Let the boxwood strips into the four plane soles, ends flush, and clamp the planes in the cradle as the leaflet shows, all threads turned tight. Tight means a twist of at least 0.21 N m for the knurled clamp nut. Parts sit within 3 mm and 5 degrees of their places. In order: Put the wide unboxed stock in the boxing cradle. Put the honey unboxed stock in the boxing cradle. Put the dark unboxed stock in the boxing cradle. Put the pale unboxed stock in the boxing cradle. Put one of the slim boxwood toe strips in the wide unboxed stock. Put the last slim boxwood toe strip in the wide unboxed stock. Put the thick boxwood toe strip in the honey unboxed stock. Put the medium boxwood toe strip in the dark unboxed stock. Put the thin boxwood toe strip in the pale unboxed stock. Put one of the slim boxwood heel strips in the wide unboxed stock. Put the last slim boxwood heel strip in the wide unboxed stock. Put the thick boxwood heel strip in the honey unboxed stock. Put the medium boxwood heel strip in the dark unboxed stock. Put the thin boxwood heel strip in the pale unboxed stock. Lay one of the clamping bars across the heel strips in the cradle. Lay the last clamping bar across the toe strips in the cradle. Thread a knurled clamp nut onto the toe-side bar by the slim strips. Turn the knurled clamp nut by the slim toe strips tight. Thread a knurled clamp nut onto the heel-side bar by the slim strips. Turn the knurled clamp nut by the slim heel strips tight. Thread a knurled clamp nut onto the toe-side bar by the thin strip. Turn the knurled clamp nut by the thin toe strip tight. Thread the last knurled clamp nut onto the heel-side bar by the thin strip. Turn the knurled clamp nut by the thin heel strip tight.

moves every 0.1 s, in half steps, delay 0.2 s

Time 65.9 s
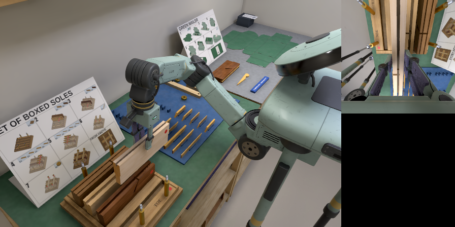C540 R487646392498600497419500558026e529623467

R500532409
R500548432
R500562456
R500562479498498501500
R499550496
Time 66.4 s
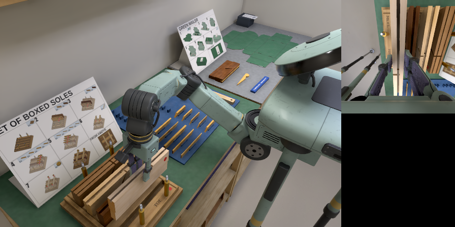C540 R487654368497600496419500558026e519625449

R499532502
R500520500
R500508500
hold
hold
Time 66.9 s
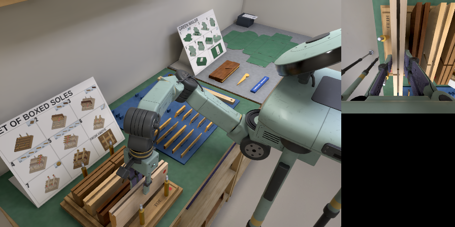C540 R487665366497600495418500557026e517630451

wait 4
R500502500
R500506500500502500500
R500508500
R502508499
R502508499
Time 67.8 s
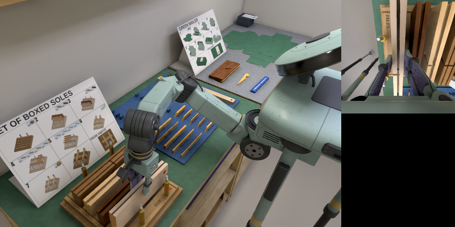C540 R487666366497600495418500558026e517630451

R500508500
R499508502
R501508502
R503508503
R503508503
